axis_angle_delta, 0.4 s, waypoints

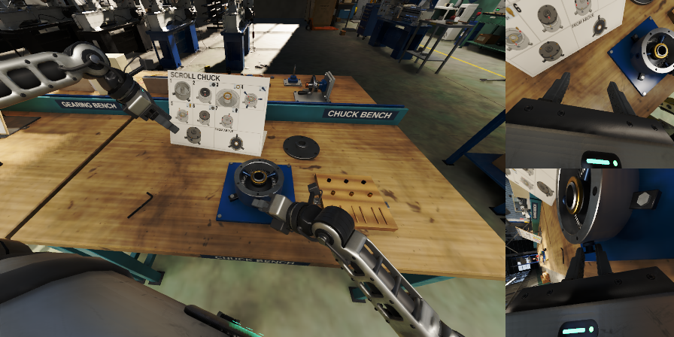R 360 87 68, 32 77 -56, 17 -62 -76, 21. L 468 415 208, 40 -30 -86, -61 -80 0, 70. Base. Head 19 47. Camera 116 26 493, 65 22 -73, 32 -95 0

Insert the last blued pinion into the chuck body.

right position: 0.4 0.0 0.0; rotation: 0.32 -0.95 0.00 0.5; gripper: 0.0
left position: 0.0 0.0 0.0
base: 0.0 0.0 0.0
head: 0.0 -0.1
